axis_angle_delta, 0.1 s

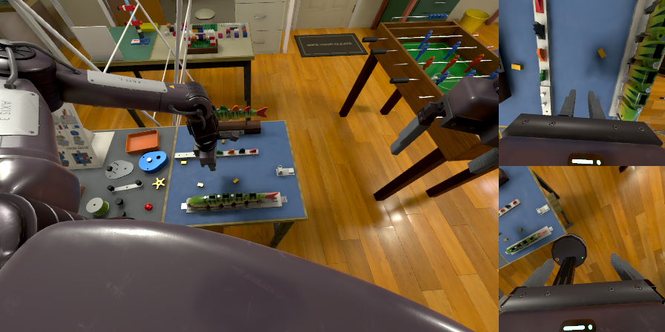R 386 -219 1228, 0 0 -100, 0 -100 0, 110. L 437 261 884, -1 1 -100, -93 -37 0, 23. Base. Head 18 59. Camera 120 21 1498, 49 16 -86, 30 -95 0

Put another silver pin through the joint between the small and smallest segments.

right position: 0.0 0.0 0.0; rotation: 0.01 -0.96 0.27 0.1
left position: 2.9 3.8 -0.7; rotation: 0.91 0.41 0.00 0.5
base: 0.0 0.0 0.0
